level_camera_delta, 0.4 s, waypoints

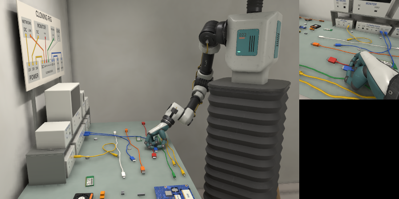R 29 471 1055, 3 86 -51, -100 0 -6, 3, tips 18 36 105, 18 63 107, 6 45 63, -10 43 56, -22 42 51. Base. Camera 470, 0 21 98, 100 0 0

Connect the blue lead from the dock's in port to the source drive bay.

R496490500500502500497t500507497i501491496m500499501r500499500l501499501 B500500500
